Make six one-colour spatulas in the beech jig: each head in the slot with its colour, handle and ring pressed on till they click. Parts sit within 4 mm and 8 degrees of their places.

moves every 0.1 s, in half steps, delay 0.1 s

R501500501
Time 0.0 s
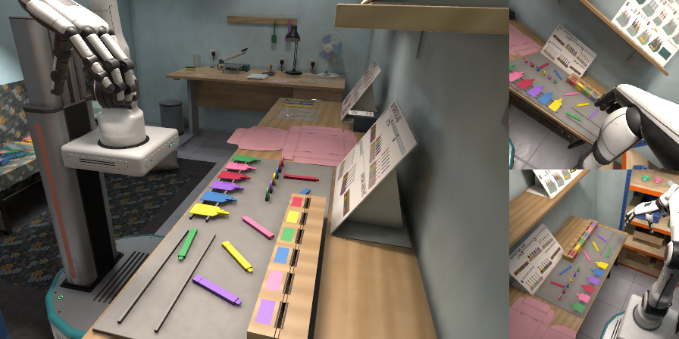C524 R419538427500600499598500478137t521485675i530648677m506649678r482650673l460647646e389474533

Ri499500500m500498500
Ri497500500m500473498r500485502l500497502
R499498501i494500500m501437479r501441491l502469509
Ri493500499m502423446r502416458l509424494
Rm503445439r503430424l510414454
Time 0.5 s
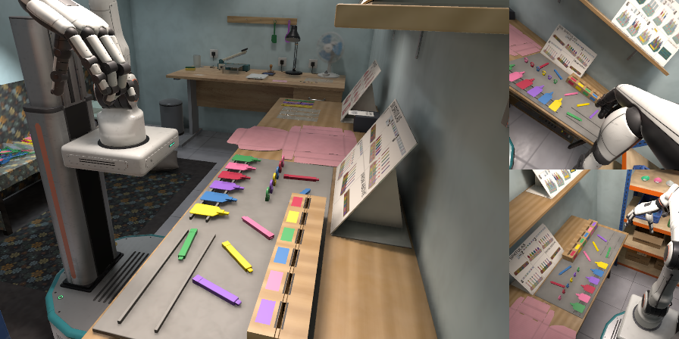C524 R419538427500600499598500478119t521484675i525648677m506600666r483608670l462626654e389474533

Rm502477457r501468434l506445436
Rm501495484r501494466l501486451
Rm500498491r501500492l500501478
R501500501m500500493r501500497l501500495
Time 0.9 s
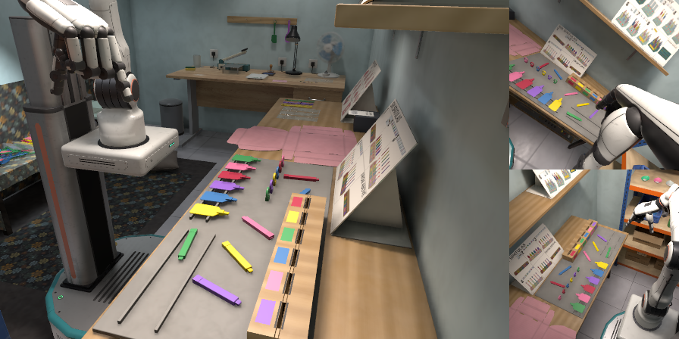C524 R419538427500600499598500478097t521484675i522643678m509562612r485556596l469555591e389474533

Rl501500497 B500497500
Rl501501498 B500489500
Rl501501498 B500478500
Rl501501498 B500466500
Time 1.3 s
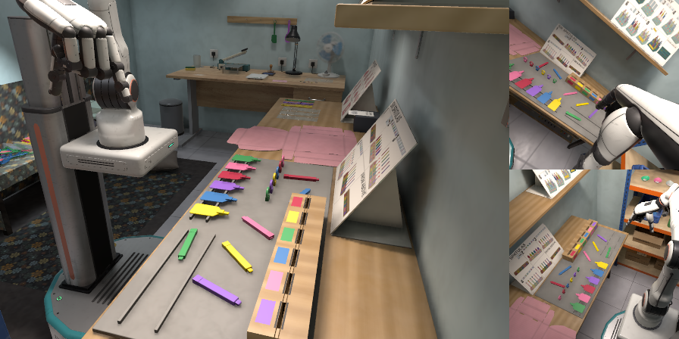C524 R419538425500600499598500478097t521484675i522643678m509562605r486557594l470555586e388474531

B500457501
Rl500500499 B500450501
B500443500
B500439500
